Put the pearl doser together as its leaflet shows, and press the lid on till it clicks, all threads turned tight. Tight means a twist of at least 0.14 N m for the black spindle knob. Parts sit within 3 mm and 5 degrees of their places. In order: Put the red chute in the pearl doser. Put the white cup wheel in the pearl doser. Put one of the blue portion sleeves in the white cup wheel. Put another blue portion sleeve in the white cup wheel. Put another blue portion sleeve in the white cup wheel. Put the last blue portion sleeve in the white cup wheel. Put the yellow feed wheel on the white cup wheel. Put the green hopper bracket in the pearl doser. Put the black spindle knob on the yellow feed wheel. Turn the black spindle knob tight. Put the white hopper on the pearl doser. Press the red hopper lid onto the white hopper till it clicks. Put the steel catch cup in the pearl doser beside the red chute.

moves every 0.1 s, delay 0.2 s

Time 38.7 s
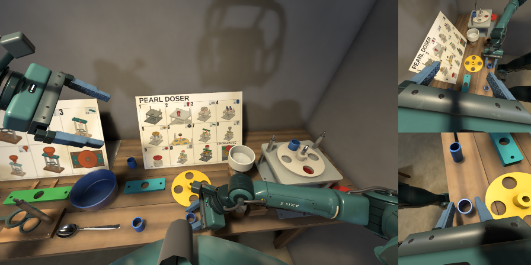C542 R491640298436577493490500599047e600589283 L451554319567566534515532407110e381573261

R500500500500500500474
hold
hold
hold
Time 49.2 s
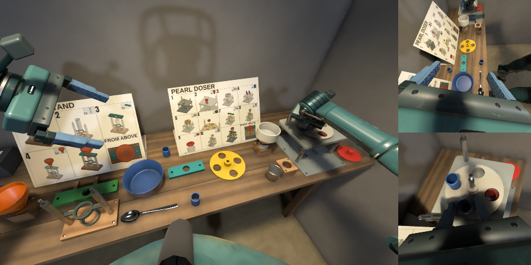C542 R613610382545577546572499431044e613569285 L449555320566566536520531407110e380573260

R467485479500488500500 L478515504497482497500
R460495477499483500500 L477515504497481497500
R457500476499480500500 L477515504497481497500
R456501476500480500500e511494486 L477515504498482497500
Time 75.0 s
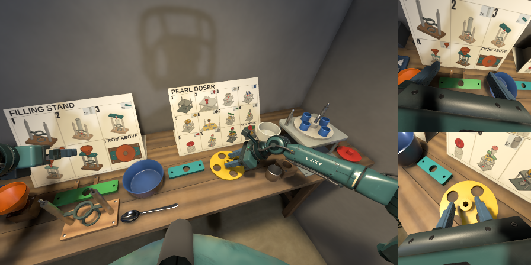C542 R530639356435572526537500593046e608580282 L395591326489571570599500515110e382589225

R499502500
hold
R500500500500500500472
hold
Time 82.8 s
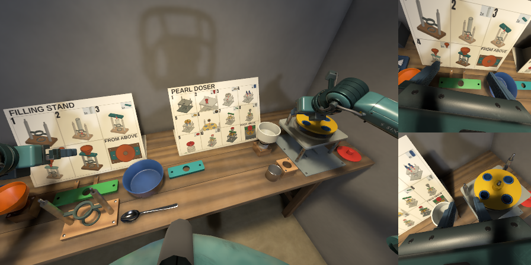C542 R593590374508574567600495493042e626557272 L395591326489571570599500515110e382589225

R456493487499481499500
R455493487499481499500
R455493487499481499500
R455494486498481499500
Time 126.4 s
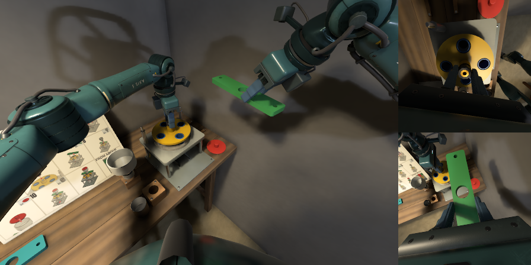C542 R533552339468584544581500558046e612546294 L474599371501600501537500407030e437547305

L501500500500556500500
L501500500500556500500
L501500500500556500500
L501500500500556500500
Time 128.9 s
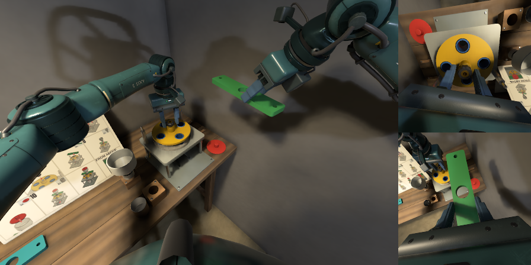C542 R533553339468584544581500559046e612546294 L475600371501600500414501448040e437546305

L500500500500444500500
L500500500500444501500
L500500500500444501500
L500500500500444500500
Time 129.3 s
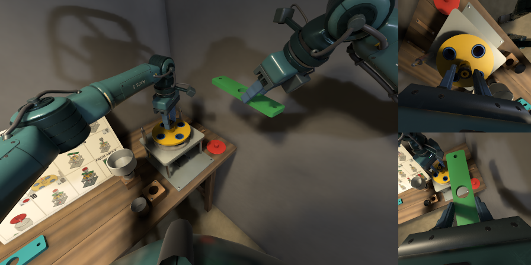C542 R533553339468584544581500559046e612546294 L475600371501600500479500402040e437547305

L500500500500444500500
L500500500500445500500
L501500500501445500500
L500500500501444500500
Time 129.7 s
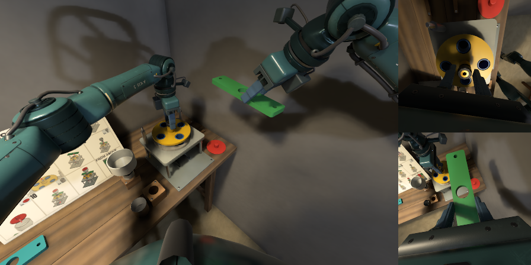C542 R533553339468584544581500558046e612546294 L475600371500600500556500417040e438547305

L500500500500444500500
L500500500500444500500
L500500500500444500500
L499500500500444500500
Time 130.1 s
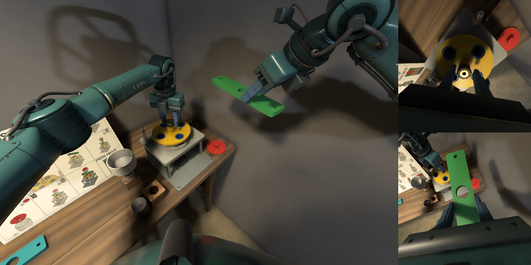C542 R533553339468584544581500558046e612546294 L475600371501600500599499483040e437548305

L500500500500444500500
L500500500500445500500
L500500500500445500500
L500500500500444500500
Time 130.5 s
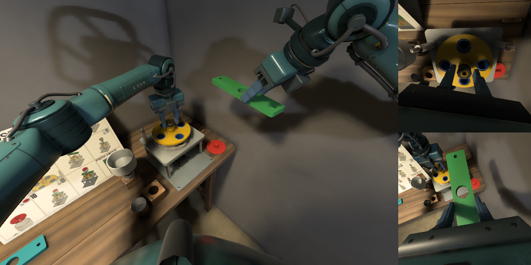C542 R533553339468584544581500559046e612546294 L475600371501600501580499560040e437549305

L500500500500444500500
L500500499500444500500
L500500499500444500500
L500500500499444500500
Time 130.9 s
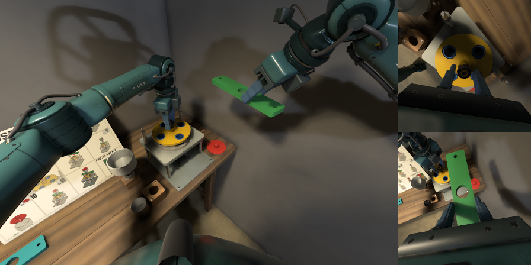C542 R533553339468584544581500559046e612546294 L475600371501600501513499599040e437549305

L500500500499448500500
L500500500500467500500
L500500500500487500500
hold
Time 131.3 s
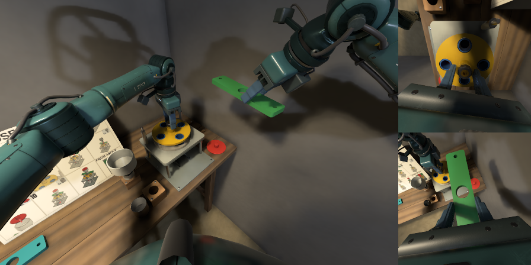C542 R533553339468584544581500558046e612546294 L475600371501600500441500581040e438550305

L501499500500500500486
hold
L500500500
hold
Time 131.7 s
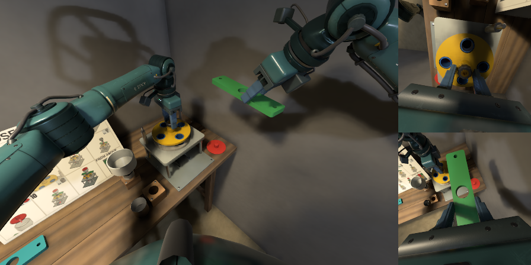C542 R533553339468584544581500558046e612546294 L475600371501600500437500578035e438550305

L500500500500504500500
L500500500500523500500e500504499
L500500500500543500500
L500500500500553500500
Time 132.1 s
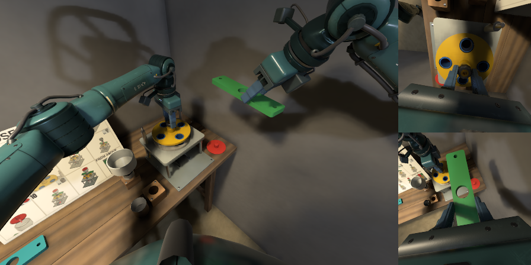C542 R533553339468584544581500559046e612546294 L475600371501600500441500581030e438550305

L500500500500556500500
L500500500500556500500
L500500500500556500500
L500500500500556500500
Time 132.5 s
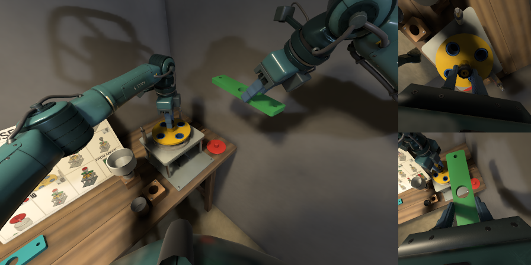C542 R533552339468584544581500558046e612546294 L475599371500600500514500599030e438549305

L500500500500556500500
L500500501500556500500
L500500501500555500500
L500500501500555500500
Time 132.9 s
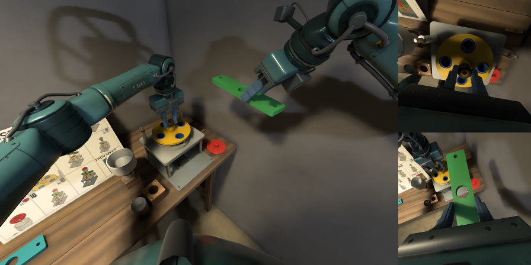C542 R533552339468584544581500559046e612546294 L475600371501600500587499550030e437548305

L500500501500556500500
L501500501500556500500
L501500501500556500500
L501500501500556500500
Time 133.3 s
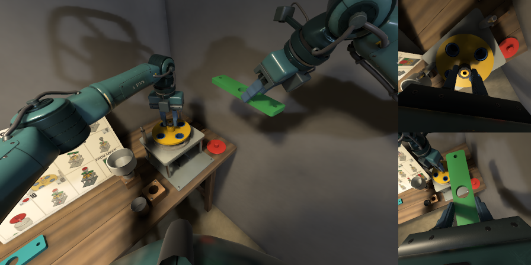C542 R533552339468584544581500559046e612546294 L475600371500600500598500482030e437548305

L501500501500556500500
L501500501500556500500
L501500501500556500500
L502500501500556500500
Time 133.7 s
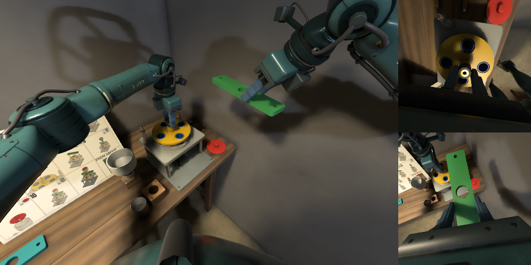C542 R533552339468584544581500559046e612546294 L474600371500600500555500417030e437547305

L502500500500556500500
L502500500500556500500
L502500500499556500500
L502500500500556500500
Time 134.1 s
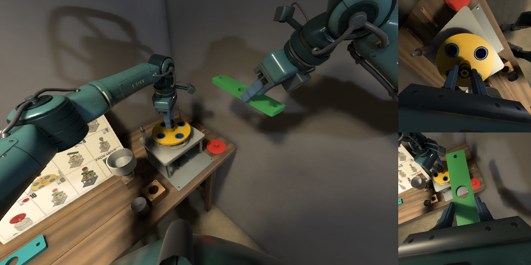C542 R533552339468584544581500559046e612546294 L474600371500600501478501402030e437546305

L502500500500556500500
L502500500499556500500
L501500499500556500500
L501500499500556500500
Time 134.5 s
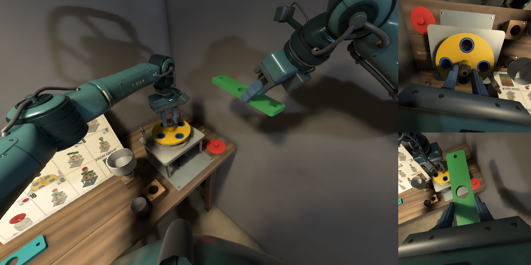C542 R533552339468584544581500558046e612546294 L474600371500600501414501449030e437546305

L501500499499552500500
L501500499499533500500
L501500499500513500500
hold
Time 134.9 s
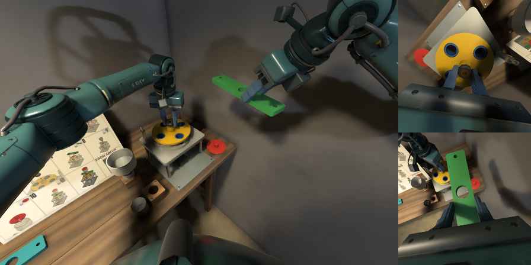C542 R533552339468584544581500559046e612546294 L475600371500600501402500521030e437545305

hold
L501500499499500500510
hold
L500500500
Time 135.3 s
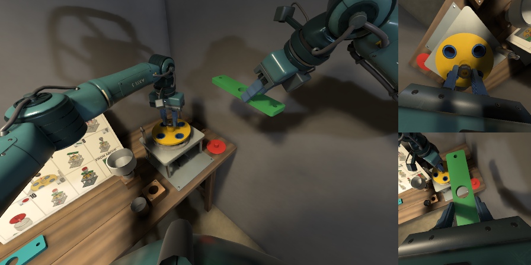C542 R533552339468584544581500559046e612546294 L475600371500600501403500526030e436545305

hold
L499500500500496500500
L500500500501477500500
L500500500501457500500
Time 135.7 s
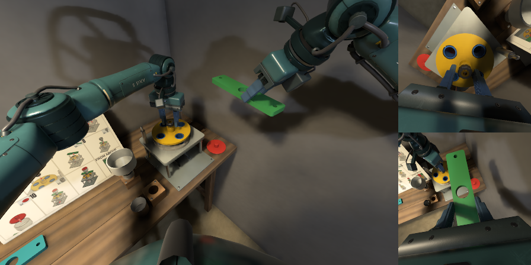C542 R533552339468584544581500559046e612546294 L475600371501600500403500526040e437545305

L500500500500446500500
L500500500500444500500
L500500500500444499500
L500500500500444499500e499504500
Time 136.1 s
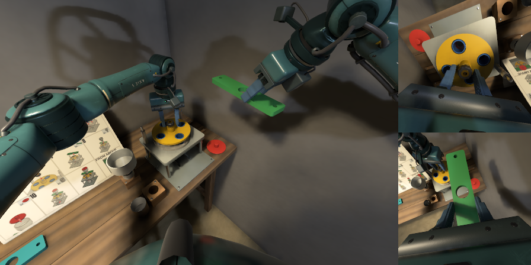C542 R533552339468584544581500558046e612546294 L475600371500600501406501466040e437545305

L499500500500444500500
L500500500500444500500
L500500500500445500500
L500500500500445500500
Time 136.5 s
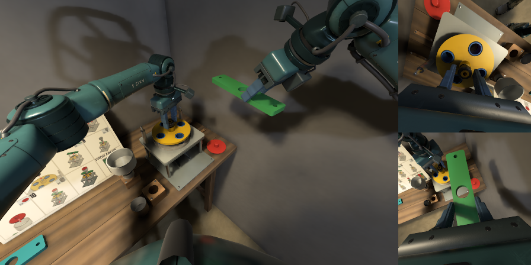C542 R533552339468584544581500558046e612546294 L475599371501600501460501408040e437546305

L500500500500444500500
L500500500501444500500
L500500500501444499500
L500500500500444499500
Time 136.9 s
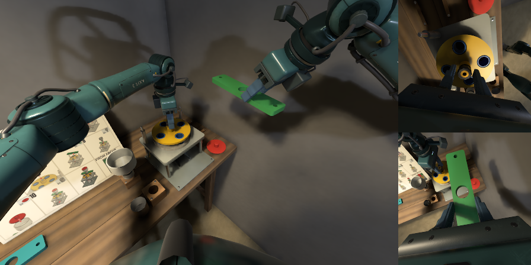C542 R533552339468584544581500558046e611546294 L475599371501600501539501408040e437546305

L500500500500444500500
L501500500500444500500
L500500500500445500500
L499500500500445500500e501504499
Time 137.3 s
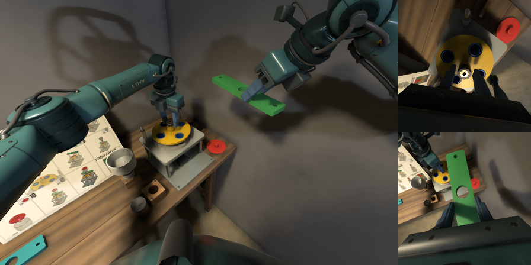C542 R533552339468584544581500558046e611546294 L475599371500600502593500464040e436547305

L500500500500444500500
L500500500500444499500
L500500500500444500500
L500500500500444500500
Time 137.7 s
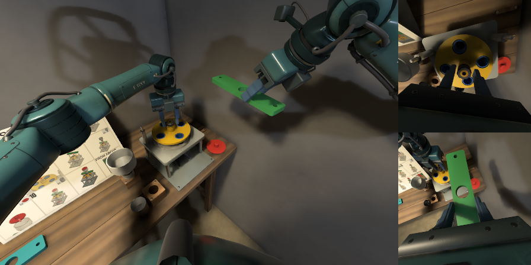C542 R533552339468584544581500559046e612546294 L475599371500600501590499543040e437548305

L500500500500444500500
L500500499500444500500
L500500499500444500500
L500500500500445500500
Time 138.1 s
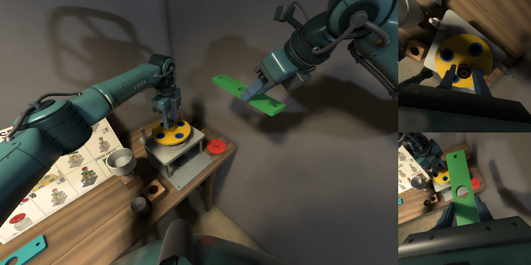C542 R533552339468584544581500558046e611546294 L474599371500600501532499595040e437548305

L500500500500445500500
L501500500501448500500
L500500500501466500500
hold
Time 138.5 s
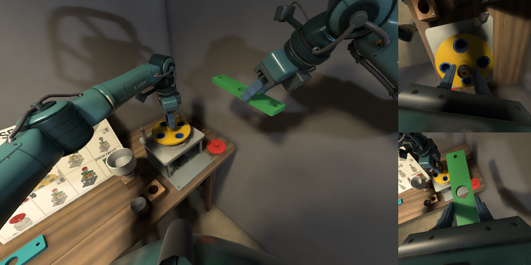C542 R533552339468584544581500558046e611546294 L475599371500600500454499589040e438549305

hold
L500500500500500500480
hold
hold
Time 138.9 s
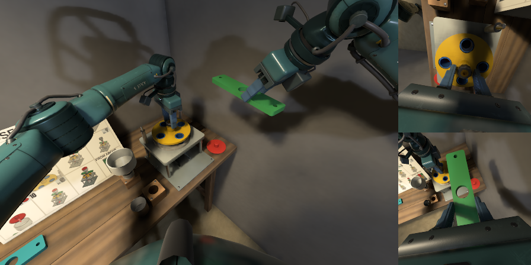C542 R533552339468584544581500558046e612546294 L475599371500600501437499578040e438549305

L500500500
L500500500500504500500
L500500500500521500500
L500500500499539500500
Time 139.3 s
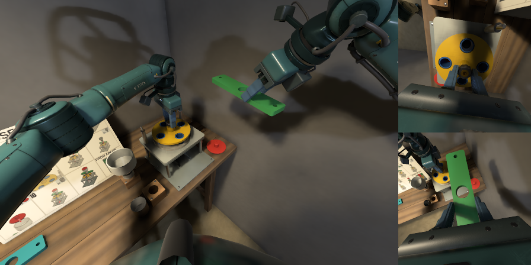C542 R533552339468584544581500558046e611546294 L475599371500600501437499578029e438549305

L500500500499548500500
L500500500500550500500
L500500500500551500500
L500500500500551500500
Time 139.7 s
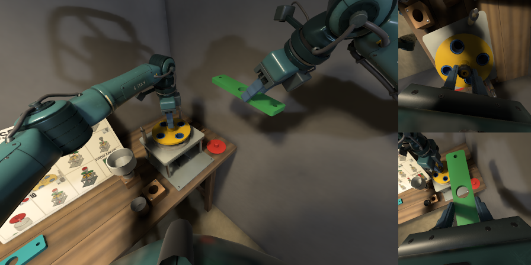C542 R533552339468584544581500558046e611546295 L475600371500600501487499599029e437549305

L500500500500551501500
L500500501500551501500
L500500501500551501500
L500500501500551501500
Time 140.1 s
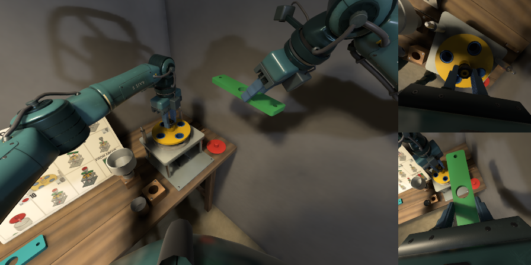C542 R533552339468584544581500559046e612546294 L475600371500600502557499582029e436548305

L500500501500551501500
L500500501500551501500
L501500501500551501500
L501500501500551501500
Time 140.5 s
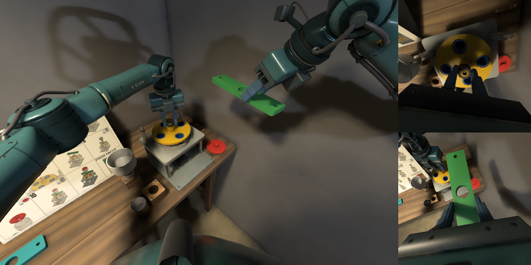C542 R533552339468584544581500558046e612546295 L475600371501600501597499522029e436548305

L501500501501551501500
L501500501501547501500
L501500501501530501500
L501500501501512501500
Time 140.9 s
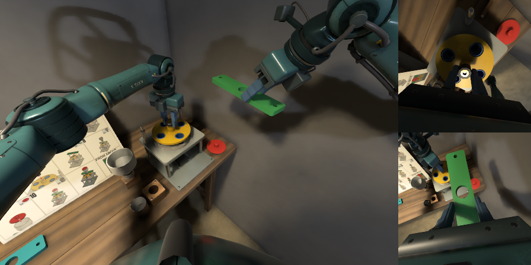C542 R533552339468584544581500558046e612546295 L474600371501600501587499451029e436547305

hold
hold
L501500501501515501500
L501500501501528501500
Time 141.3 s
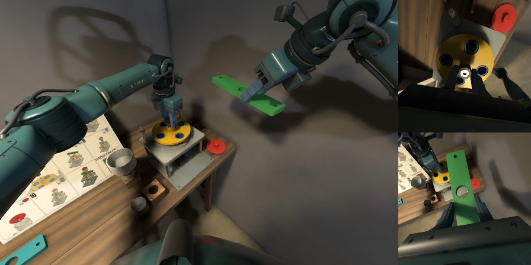C542 R533552339468584544581500558046e612546295 L474600371501600501577499436029e436547305

L501500501501529501500
L501500501501523501500
L501500501501518501500
L501500501502513500500
